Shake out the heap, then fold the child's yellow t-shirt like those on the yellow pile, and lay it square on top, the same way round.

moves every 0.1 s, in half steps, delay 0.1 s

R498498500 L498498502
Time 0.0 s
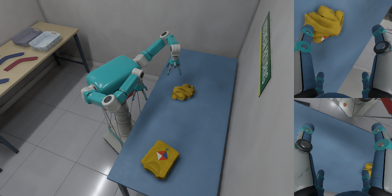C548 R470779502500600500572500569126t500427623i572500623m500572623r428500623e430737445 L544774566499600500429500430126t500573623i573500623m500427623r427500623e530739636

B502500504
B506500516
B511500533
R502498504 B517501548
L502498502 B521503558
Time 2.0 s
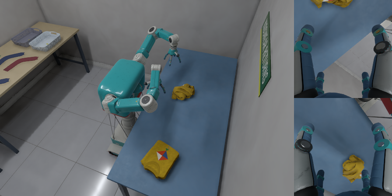C548 R503779512500600500537500593126t500427623i572500623m500572623r428500623e489737443 L544774601499600500463500407126t500573623i573500623m500427623r427500623e503739659

R496498496 L498500490500502500500t500497500i497500500m500503500r503500500 B500500500
R496498490 L498504480500506500500t500489500i489500500m500511500r511500500
R496498486 L498506472500508500500t500488500i488500500m500512500r512500500
R494498486 L498506470500508500500t500490500i489500500m500511500r511500500
R492498484 L498508466500510500500t500493500i489500500m500511500r511500500
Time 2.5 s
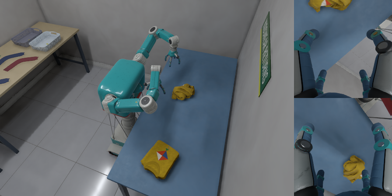C548 R502779510500600500537500593126t500427623i572500623m500572623r428500623e489737441 L543775596499600500459500409110t500561623i561500624m500439624r439500624e505738657

R494498480 L498510462500512500500t500495500i489500500m500511500r511500500
R492498476 L498514458500514500500t500495500i489500500m500511500r511500500
R490498474 L498518452500514500500t500494500i489500500m500511500r511500500
R490498472 L498522448500516500500t500493500i489500500m500511500r511500500
R490498468 L498526444498518500500t500492500i488500500m500512500r512500500
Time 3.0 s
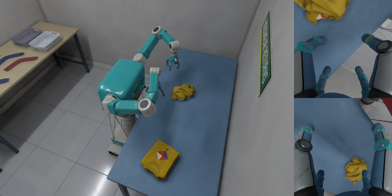C548 R500779503500600500537500593126t500427623i572500623m500572623r428500623e486738434 L543781583499600500447500415081t500551624i544500624m500456624r456500624e515734649

R488498464 L498530442498520500500t500491500i488500500m500512500r512500500
R488498462 L498536440500522498500t500492500i495500500m500505500r505500500e540488454
R488500460 L500540440500524498500t500489500i495500500m500505500r505500500
R486500458 L500542442500526500500t500497499i497500499m500503499r503500499
R486498456 L500548446500526500500t500491498i484500496m500516496r516500496
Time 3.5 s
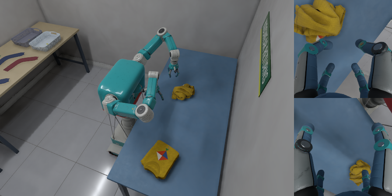C548 R497780494500600500537500593126t500427623i572500623m500572623r428500623e482739426 L544790568500600500432500427059t500538624i534500624m500466624r466500624e524732640

R486498456 L502550450498524500500t500496500i499500500m500501500r501500500
R486498456 L502552456498526500500t500496501
R486498456 L502552462500524500500
R486500458 L502552468500520500500t500499500
R488498462 L502552472498516500500i501500500m500499500r499500500e524518466
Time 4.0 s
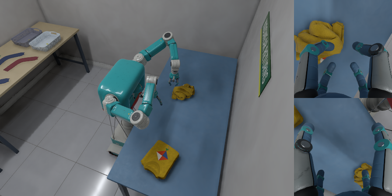C548 R494780481500600500537500593126t500427623i572500623m500572623r428500623e475742415 L545805556499600501417500444051t500533624i531500623m500469623r469500623e535736627

R488498464 L502552478498514500500e520518470
R488498466500500500500 L502550482500512498500
R490498470 L502548484500510498500
R492498474 L502544488500508500500
R492498478 L500542492498506500500
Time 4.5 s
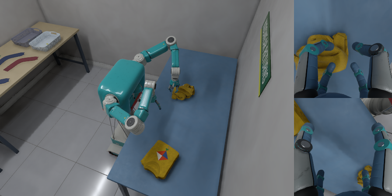C548 R491780471500600500537500593126t500427623i572500623m500572623r428500623e467744406 L546821550500600500411500455051t500532623i532500623m500468623r468500623e541743618

R492498480 L500536492498506500500
R492498482 L500528494500506500500
R494498484 L500526496500506500500
R496498488 L500524498
R496498490 L500520498500504500500
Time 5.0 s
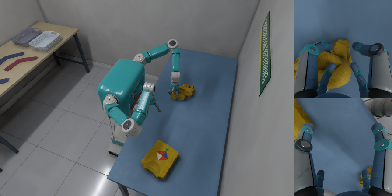C548 R490780467500600500538500593126t500427623i572500623m500572623r428500623e463745403 L546830548500600500408500460051t500532623i532500623m500468623r468500623e544748615

R496498494
L498500500
hold
hold
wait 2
R498496502
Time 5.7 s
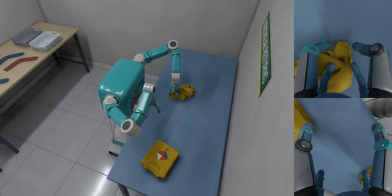C548 R490780466500600499537500593126t500427623i572500623m500572623r428500623e462745402 L546832548500600500408500461051t500532623i532500623m500468623r468500623e544749615

R496494502 L498494502
hold
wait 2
L500498500
L500502500
L498508500
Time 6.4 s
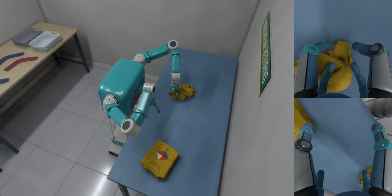C548 R489780466500600499537500593126t500427623i572500623m500572623r428500623e462745402 L546831548500600500408500461051t500532623i532500623m500468623r468500623e544749615

L498510500
L498508500
L498508500
L498508500
L498508498e502498494
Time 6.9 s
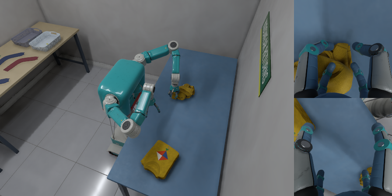C548 R489780466500600499537500593126t500427623i572500623m500572623r428500623e462745402 L546834548500600500408500461051t500532623i532500623m500468623r468500623e545750614

L498508498
L500508500
L500510502
L498508500
L498508500
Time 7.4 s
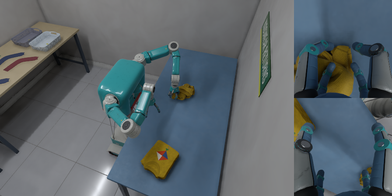C548 R489780466500600499537500593126t500427623i572500623m500572623r428500623e462745402 L546838548500600500408500461051t500532623i532500623m500468623r468500623e545752613

L498508500
L498510500
L498510500
L498508500
L500508502
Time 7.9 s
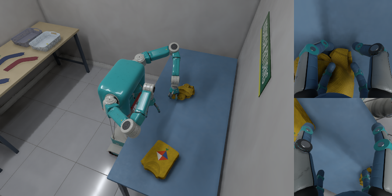C548 R489780466500600499537500593126t500427623i572500623m500572623r428500623e462745402 L546841548500600500408500461051t500532623i532500623m500468623r468500623e546753612

L500508502
L498508500
L498510500
L498510500
L498510502
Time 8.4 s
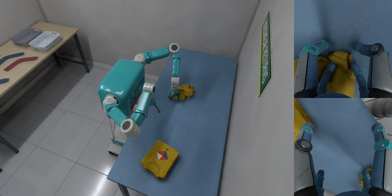C548 R489780466500600499537500593126t500427623i572500623m500572623r428500623e462745402 L546843548500600500408500461051t500532623i532500623m500468623r468500623e546755612

L498510502
L498496500
hold
Lm500499501
Lm500499501
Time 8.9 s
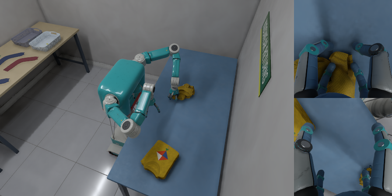C548 R489780466500600499537500593126t500427623i572500623m500572623r428500623e462745402 L546844548500600500408500461050t500532623i532500623m500469623r468500623e546755611

hold
hold
Lm500499501
hold
hold
Lm500498501
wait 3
Lm500498500
hold
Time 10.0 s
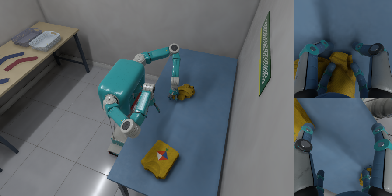C548 R489780466500600499537500593126t500427623i572500623m500572623r428500623e462745402 L546844548500600500408500461051t500532623i532500623m500468623r468500623e546755611

L500500502
L500502502
Lt500498499i497500499m500502500r503500499
Lt500490497i486500495m500513496r514500495
Lt500497500i496500499m500503500r504500499
Lt500490497i486500495m500514495r515500495
L498500500t500502501i504500502m500497502r496500502
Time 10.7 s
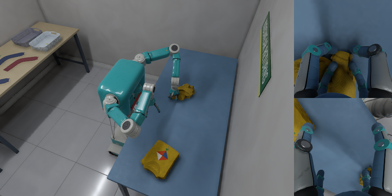C548 R489780466500600499537500593126t500427623i572500623m500572623r428500623e462745402 L546844548500600500408500461036t500525622i523500621m500476621r477500621e546756612

Lt500495499i493500499m500508499r507500499
Lt500502502i504500503m500496503r496500503
Lt500497499i495500499m500504499r505500499
Lt500486494i481500491m500519491r519500491
L498500500t500499500i499500500m500500501r501500500
L498502500t500495499i493500498m500507498r507500498
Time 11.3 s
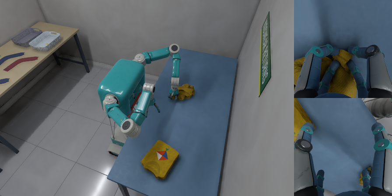C548 R489780466500600499537500593126t500427623i572500623m500572623r428500623e462745402 L546845548500600500408500461022t500519620i516500619m500484619r484500620e546756611

Lm500502500
Lt500499500i498500500m500501500r502500500
L498500502t500501502i502500502m500498502r498500502
L498502502t500503502i504500503m500497503r496500503
Li504500503m500496503
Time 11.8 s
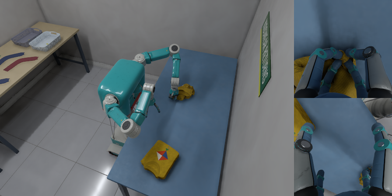C548 R489780466500600499537500593126t500427623i572500623m500572623r428500623e462745402 L546845548500600500408500461015t500516620i511500619m500488619r489500619e546756611

Lt500501501i503500502r497500502
L498502500t500501501
Li502500501m500495503r498500501
L500502502r498500501
hold
Lt500501500i503500500m500494503r496500501
Lt500499500i499500500m500496503r500500501
Lt500495498i492500497m500502500r507500497
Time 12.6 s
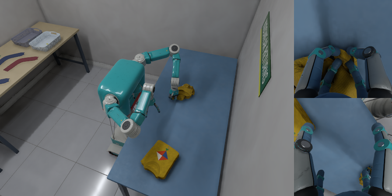C548 R489780466500600499537500593126t500427623i572500623m500572623r428500623e462745402 L546845548500600500408500461018t500519622i517500622m500488620r485500622e546756611

Lt500490495i484500492m500509496r514500493
Lt500489494i483500491m500512494r516500491
Lt500486492i481500487m500518489r520500487
Lt500483490i476500481m500524482r526500480
L496502500
Lt500485491i477500483m500523484r525500482
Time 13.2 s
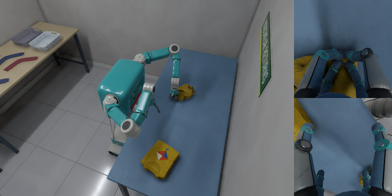C548 R489780466500600499537500593126t500427623i572500623m500572623r428500623e462745402 L546846548500600500408500461006t500510619i507500618m500491618r491500619e546756611

L498502500t500486491i479500484m500522485r523500483
Lt500487492i480500485m500521486r522500484
Lt500481486i472500476m500528477r529500474
Lt500480485i471500474m500530475r531500472
Lt500479484i471500473m500530474
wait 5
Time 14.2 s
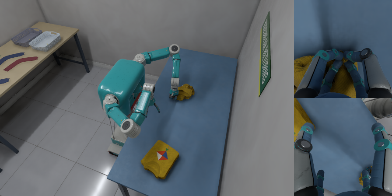C548 R489780466500600499537500593126t500427623i572500623m500572623r428500623e462745402 L546846548500600500408500461005t500510619i507500619m500491618r492500619e546756611

hold
hold
hold
hold
hold
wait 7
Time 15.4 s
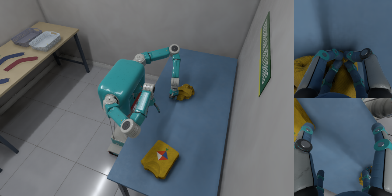C548 R489780466500600499537500593126t500427623i572500623m500572623r428500623e462745402 L546846548500600500408500461005t500510619i507500619m500491618r492500619e547756611

hold
hold
hold
hold
hold
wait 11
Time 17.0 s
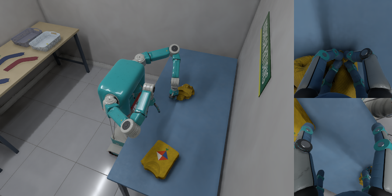C548 R489780466500600499537500593126t500427623i572500623m500572623r428500623e462745402 L546846548500600500408500461005t500510619i507500619m500491618r492500619e547756611

hold
hold
hold
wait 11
L498490500
L498482502
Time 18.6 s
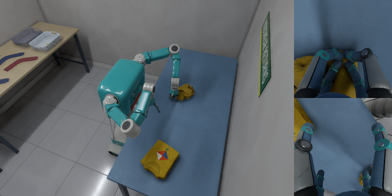C548 R489780466500600499537500593126t500427623i572500623m500572623r428500623e462745402 L546845548500600500408500461005t500510619i507500619m500491618r492500619e546756611

L498478502
L498474500
L498470500
L498468502
L498466502
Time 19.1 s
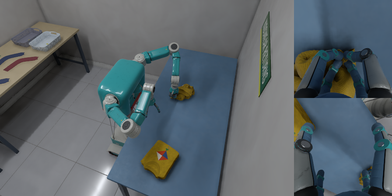C548 R489780466500600499537500593126t500427623i572500623m500572623r428500623e462745402 L546839548500600500408500461005t500510619i507500619m500491618r492500619e546753613

L498464502
L498460502
L498456502
L498452502
L498450502
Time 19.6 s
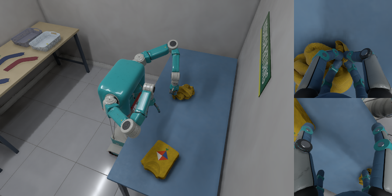C548 R489780466500600499537500593126t500427623i572500623m500572623r428500623e462745402 L546829548500600500408500461005t500510619i507500619m500491618r492500619e544748615

L498444502498500496500
L498440504498500492500e484464516
L496436504496500492500e482464516
L498434506496500490500e480466520
L498430508496500490500
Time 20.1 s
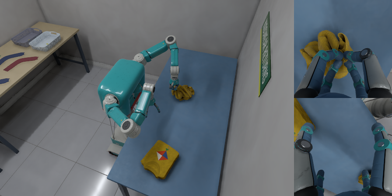C548 R489780466500600499537500593126t500427623i572500623m500572623r428500623e462745402 L546813549505600497408503461005t500510619i507500619m500491618r492500619e540740619

L498424508496500490500
L498422508496500488500
L500420510496500488500
L500416510496500488500
L500414510494500486500
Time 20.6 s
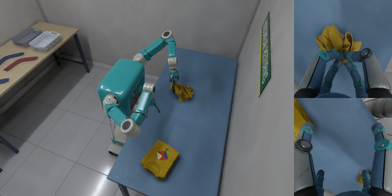C548 R489780466500600499537500593126t500427623i572500623m500572623r428500623e462745402 L546791551516598493409512461005t500510619i507500619m500491618r492500619e532731627

L500412510494500486500e468470520
L500410510496500486500
L500410508496500486500
L498410504494500486500
L498410504494500486500i471500473r531500471
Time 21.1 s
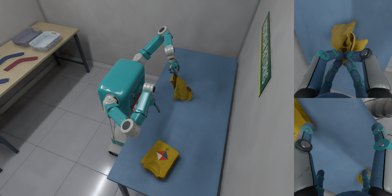C548 R489780466500600499537500593126t500427623i572500623m500572623r428500623e462745402 L546769553528595488411521460005t500510619i507500619m500491618r492500619e526725631

L498410502494500482500
L496412498492500480500e478474502
L496412496492500480500e478472500
L494416496492500480500
L494420494492500480500
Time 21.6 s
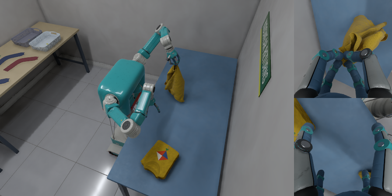C548 R489780466500600499537500593126t500427623i572500623m500572623r428500623e462745402 L546745553543588482415533458005t500510619i507500619m500491618r492500619e520719632

L494422492492500480500
L494422492492500482500
L494428492494498482500
L494432492494500482500e484478488
L492436490494500484500
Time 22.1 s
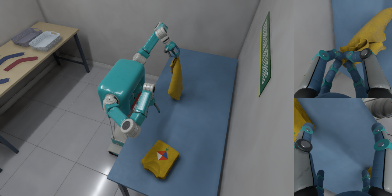C548 R489780466500600499537500593126t500427623i572500623m500572623r428500623e462745402 L545725551558578477422544455005t500510619i506500619m500491618r492500619e517713629

L492440490494500486500
L494444490494500486500
L496448492494500488500
L494452492496500488500
L492456492496500488500
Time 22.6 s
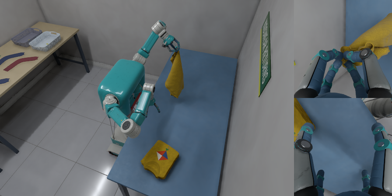C548 R489780466500600499537500593126t500427623i572500623m500572623r428500623e462745402 L544710548567569473428551453005t500510619i506500618m500491618r492500619e514709626

L494460492496500490500
L494462494496500490500
L496466494496500490500
L496468494496500492500
L496470494496500494500e490488494
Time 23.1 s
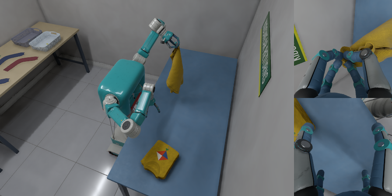C548 R489780466500600499537500593126t500427623i572500623m500572623r428500623e462745402 L543700546573562470433555451005t500510619i506500618m500491618r492500619e513706623

L494474496498500494500
L496484498
hold
hold
hold
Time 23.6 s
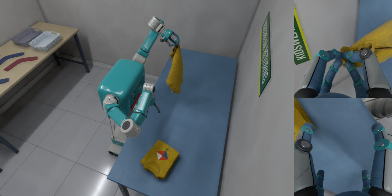C548 R489780466500600499537500593126t500427623i572500623m500572623r428500623e462745402 L543696545574559470434557450005t500510619i506500618m500491618r492500619e511703621

hold
L496496500
L496488498498500496500
L496480496498500494500
L496484498
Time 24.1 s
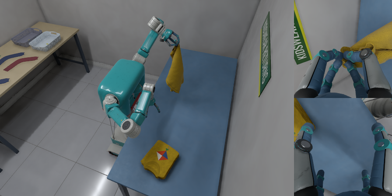C548 R489780466500600499537500593126t500427623i572500623m500572623r428500623e462745402 L543695544575558469435557450005t500510619i506500618m500492618r492500619e511703621

hold
hold
hold
hold
hold
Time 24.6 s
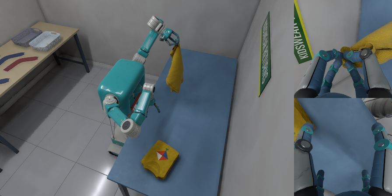C548 R489780466500600499537500593126t500427623i572500623m500572623r428500623e462745402 L543693544576557469436558450005t500510619i506500618m500492618r492500619e511703620

hold
hold
hold
hold
hold
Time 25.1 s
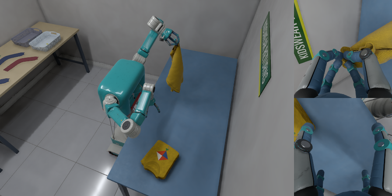C548 R489780466500600499537500593126t500427623i572500623m500572623r428500623e462745402 L543694544576557469436558450005t500510619i506500618m500492618r492500619e511703620

hold
hold
hold
hold
hold
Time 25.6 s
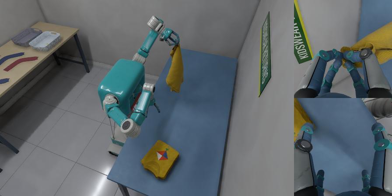C548 R489780466500600499537500593126t500427623i572500623m500572623r428500623e462745402 L543694544576557469436558450005t500510619i506500618m500492618r492500619e511703620

hold
hold
hold
hold
hold
hold
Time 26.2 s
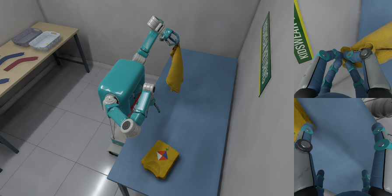C548 R489780466500600499537500593126t500427623i572500623m500572623r428500623e462745402 L543694544576557469436558450005t500510619i506500618m500492618r492500619e511703620

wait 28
Lr531500472
hold
hold
hold
hold
hold
hold
hold
hold
hold
hold
Li471500473
hold
hold
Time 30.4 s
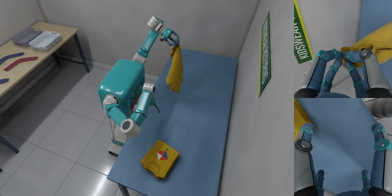C548 R489780466500600499537500593126t500427623i572500623m500572623r428500623e462745402 L543694544576557469436558450005t500510619i506500619m500491619r493500619e511703620

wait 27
R500498504504502500500t500507500i494500500m500494500r506500500
R500498508506504500500t500512500i488500500m500488500r512500500
R502498508508504500500t500511500i489500500m500489500r511500500
R502500510510504500500t500509499i490500499m500490499r510500499
R502500510512506500500t500506500i490500500m500490500r510500500
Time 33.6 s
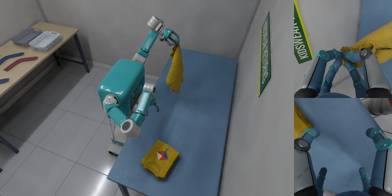C548 R490780467500600504540496592107t500439623i561500624m500561624r439500624e462745402 L543694544576557469436558450005t500510619i506500619m500491619r493500619e511703620

R502498512512506500500t500505500i489500500m500489500r511500500
R504498514514506500500t500505500i490500500m500490500r510500500
R504500516516508500500t500506500i496500500m500496500r504500500
R504502516516510500500t500508500i497500500m500497500r503500500
R504502518518510500500t500501500i493500499m500493499r507500499
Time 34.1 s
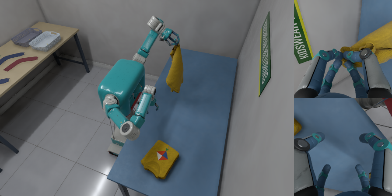C548 R491781471501598517546484588086t500449623i548500623m500548623r452500623e461748400 L543694544576557469436558450005t500510619i506500619m500491619r493500619e511703620

R506502522522510500500t500511500i475500496m500475496r525500496
R506502524524510500500t500502500i501500500m500501500r499500500
R506502524526512500500i507500501m500507501r493500501
R506502526526514500500
R508502528528514500500t500499500
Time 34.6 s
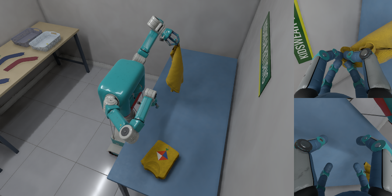C548 R493782478503592538554467577076t500454623i543500623m500543623r457500623e459754398 L543694544576557469436558450005t500510619i506500619m500491619r493500619e511703620

R508504530530514498500
R508504528530516500500
R508504530530516500500
R508504532532516500500
R508504532532516500500
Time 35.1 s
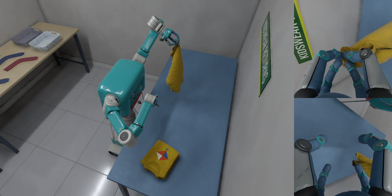C548 R496783487510579561564448556079t500454623i546500623m500546623r454500623e456762395 L543694544576557469436558450005t500510619i506500619m500491619r493500619e511703620

R508504530530514500500
R508506530530514500500
R506506528530514500500
R506504526528514500500
R506502526526512500500e492526498
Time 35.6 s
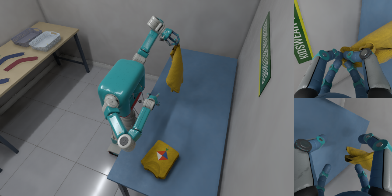C548 R499785496521556580571435527079t500454623i546500623m500546623r454500623e453775394 L543694544576557469436558450005t500510619i506500619m500491619r493500619e511703620

R506502526524512500500
R504504524522512500500
R504504520520510500500
R504502518518508500500
R504502518516508500500
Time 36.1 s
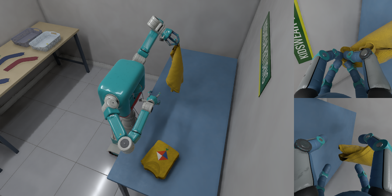C548 R501786502529539587573432507079t500454623i546500623m500546623r454500623e452781394 L543693544576557469436558450005t500510619i506500619m500491619r493500619e511703620

R502502516514508498500
R502502512512506498500
R500500512510504500500
R500500510510504500500
R500500510508504500500
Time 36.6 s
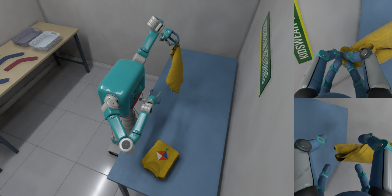C548 R502786505534530589572431496079t500454623i546500623m500546623r454500623e452786395 L543693544576557469436558450005t500510619i506500619m500491619r493500619e511703620

R500500508508504500500
R500498506
hold
hold
hold
R502494512506500498500t500505500i495500500m500495500r505500500
